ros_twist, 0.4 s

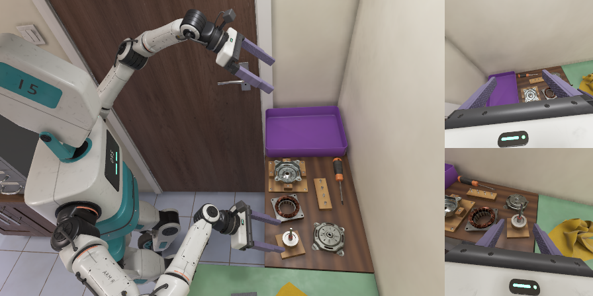R 585 -305 93, 75 -19 -63, -25 -97 0, 80. L 688 23 467, 71 -29 -65, -38 -92 0, 128. Base. Camera 451 -648 970, 5 66 -75, 96 -24 -15

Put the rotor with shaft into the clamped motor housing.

right_twist: {linear: {x: 0.010, y: -0.002, z: -0.009}, angular: {x: 0.00, y: 0.00, z: 0.00}}
right_gripper: {position: 0.080}
left_twist: {linear: {x: 0.000, y: 0.000, z: 0.000}, angular: {x: 0.00, y: 0.00, z: 0.00}}
left_gripper: {position: 0.128}
cmd_vel: {linear: {x: 0.000, y: 0.000}, angular: {z: 0.000}}
